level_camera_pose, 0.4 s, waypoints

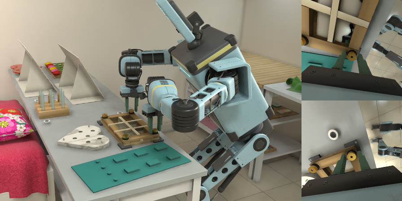R -77 672 1724, -1 100 -1, 95 1 30, 35. L 38 674 1494, 0 100 0, 85 0 52, 35. Base. Camera 727, 1 34 94, 100 -3 0
R481668681499600499595501530035 L510668624500600500585500552035 B500500500

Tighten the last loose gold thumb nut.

R481668681500600499539501592035 L510668624500600500516500599035
